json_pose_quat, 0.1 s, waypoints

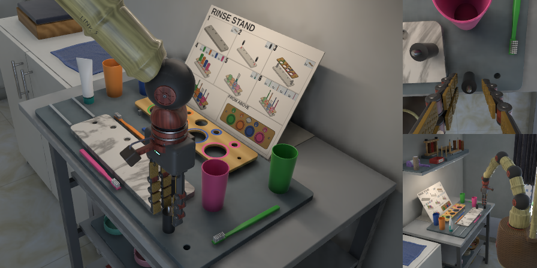R 278 -622 904, 0 0 -100, -35 -94 0, 42. Base. Camera -259 -968 1519, 73 39 -56, 49 -87 5
{"arm": {"position": [0.278, -0.622, 0.904], "rotation": [0.001, -0.984, 0.180, 0.000], "gripper": 0.042}, "base": [0.000, 0.000, 0.000]}

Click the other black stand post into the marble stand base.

{"arm": {"position": [0.278, -0.622, 0.885], "rotation": [0.001, -0.985, 0.173, -0.002]}, "base": [0.000, 0.001, 0.000]}
